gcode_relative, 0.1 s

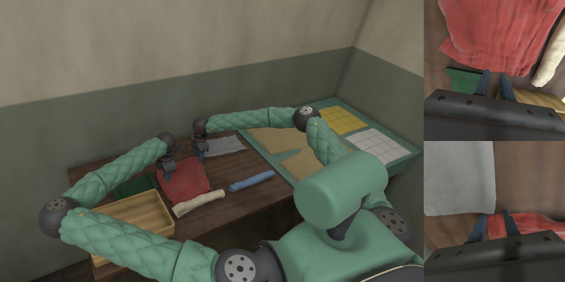R 903 57 14, 0 0 -100, -99 -15 0, 36. L 738 272 78, -1 0 -100, -99 -15 1, 22. Camera -224 486 1073, 72 -32 -62, -35 -93 7

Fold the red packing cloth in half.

T1 G91 G1 X0.0 Y0.1 Z0.0 A0.0 B0.0 C0.0 S38.7
T2 G91 G1 X21.1 Y0.8 Z0.6
